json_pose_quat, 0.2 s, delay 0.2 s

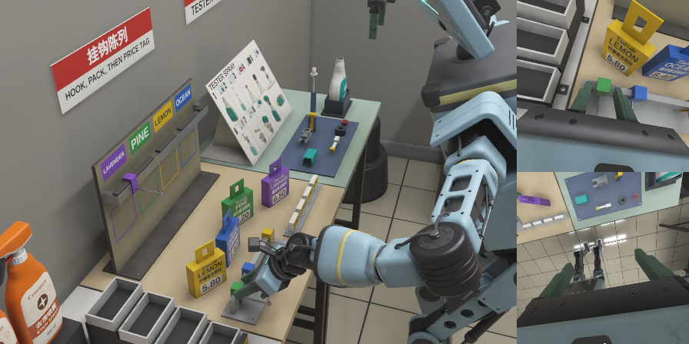R 357 -243 445, 0 0 -100, 0 -100 0, 110. L 495 488 68, 71 -1 -71, 0 -100 0, 40. Base. Camera 127 1355 997, 29 -78 -55, -94 -34 -2
{"right": {"position": [0.357, -0.243, 0.445], "rotation": [0.000, 1.000, 0.000, 0.000], "gripper": 0.110}, "left": {"position": [0.495, 0.488, 0.068], "rotation": [0.002, 0.924, -0.002, 0.384], "gripper": 0.040}, "base": [0.000, 0.000, 0.000]}

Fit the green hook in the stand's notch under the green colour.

{"left": {"position": [0.495, 0.488, 0.069], "gripper": 0.000}}
